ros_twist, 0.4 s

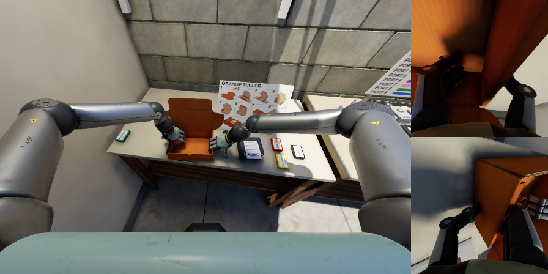R 574 -49 830, 22 48 -85, -9 88 47, 4, tips 0 -5 141, 23 18 147, 0 17 147, -23 16 147. L 636 184 828, 33 -2 -94, 2 100 -1, 60, tips 0 40 145, 23 -41 147, 0 -38 147, -23 -38 147. Base. Head 0 52. Camera 131 -1 1494, 62 0 -79, 0 -100 0

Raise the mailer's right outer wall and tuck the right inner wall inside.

right_twist: {linear: {x: 0.049, y: -0.053, z: 0.000}, angular: {x: 0.01, y: 0.00, z: 0.07}}
right_gripper: {position: 0.000}
right_thumb: {thumb_x: 0.000, thumb_y: 0.000, thumb_z: 0.000}
right_index: {index_x: 0.000, index_y: 0.000, index_z: 0.000}
right_middle: {middle_x: 0.000, middle_y: 0.000, middle_z: 0.000}
right_ring: {ring_x: 0.000, ring_y: 0.000, ring_z: 0.000}
left_twist: {linear: {x: 0.027, y: -0.049, z: -0.001}, angular: {x: 0.00, y: -0.01, z: 0.09}}
left_gripper: {position: 0.061}
left_thumb: {thumb_x: 0.000, thumb_y: 0.000, thumb_z: 0.000}
left_index: {index_x: 0.000, index_y: 0.005, index_z: -0.002}
left_middle: {middle_x: 0.000, middle_y: 0.000, middle_z: 0.000}
left_ring: {ring_x: 0.000, ring_y: 0.000, ring_z: 0.000}
cmd_vel: {linear: {x: 0.000, y: 0.000}, angular: {z: 0.000}}
head: {pan: 0.00, tilt: 0.00}
